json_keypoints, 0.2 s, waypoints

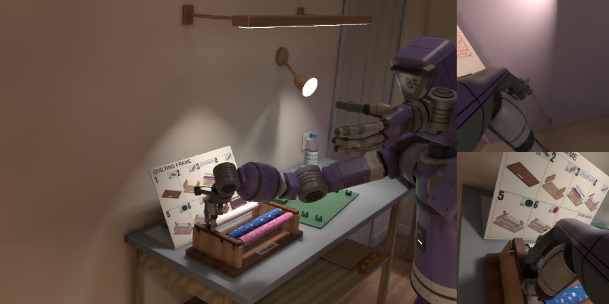R 617 -194 122, 0 0 -100, 15 -99 0, 20, tips 14 29 124, 24 63 125, 6 64 125, -10 42 57. L 407 302 590, 96 -27 0, -26 -93 28, 96, tips 15 12 123, 21 -106 124, 4 -106 125, -13 -107 122. Base. Camera 696 1197 805, -8 -95 -30, -100 7 4
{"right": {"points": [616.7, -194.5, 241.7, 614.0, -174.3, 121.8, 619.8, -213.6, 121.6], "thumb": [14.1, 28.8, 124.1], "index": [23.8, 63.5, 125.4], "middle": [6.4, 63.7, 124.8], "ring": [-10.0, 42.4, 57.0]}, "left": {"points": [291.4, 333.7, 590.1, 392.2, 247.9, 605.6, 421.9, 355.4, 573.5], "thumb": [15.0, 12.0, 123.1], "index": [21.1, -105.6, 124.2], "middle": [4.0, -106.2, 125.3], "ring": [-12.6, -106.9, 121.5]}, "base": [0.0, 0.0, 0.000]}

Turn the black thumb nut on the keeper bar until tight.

{"right": {"points": [617.2, -195.1, 241.6, 615.3, -182.3, 121.7, 619.1, -207.0, 121.6], "thumb": [16.1, 35.8, 122.1], "index": [22.8, 61.5, 124.4], "middle": [6.4, 62.7, 123.8], "ring": [-10.0, 43.2, 56.3]}, "left": {"points": [291.6, 333.3, 590.3, 392.4, 247.4, 605.7, 422.1, 354.9, 573.7]}, "base": [0.1, -0.1, 0.000]}
